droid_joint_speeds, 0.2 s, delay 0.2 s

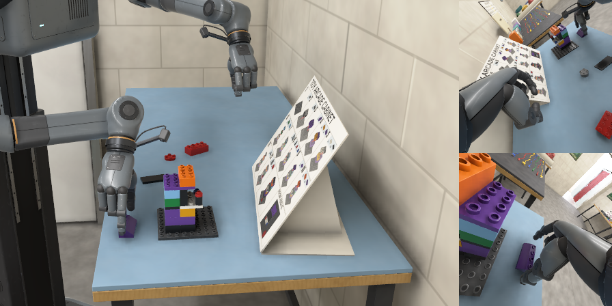R joints -9 12 -51 104 -31 -108 118, 350 -133 35, 1 0 -100, 28 -96 0, 57, tips 17 -3 124, 28 96 125, 6 44 75, -13 40 66. L joints -24 70 7 129 83 -55 -29, 417 330 191, 1 1 -100, -64 77 0, 7, tips 17 -30 107, 25 -63 108, 6 -44 75, -13 -40 67. Torso joints 794. Base. Camera 954 -977 617, -36 85 -39, 92 40 2

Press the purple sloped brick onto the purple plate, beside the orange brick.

[0.01, -0.01, 0.00, -0.07, 0.01, 0.05, 0.03, 0.41, 0.000, 0.000, 0.000, 0.000, 0.000, 0.000, 0.000, 0.000, 0.000, 0.000, 0.000, 0.000, 0.00, 0.00, 0.00, 0.00, 0.00, 0.00, 0.00, 0.92, 0.000, 0.000, 0.000, 0.000, 0.000, 0.000, 0.000, 0.000, 0.000, 0.000, 0.000, 0.000, 0.000, 0.000, 0.000, 0.00]
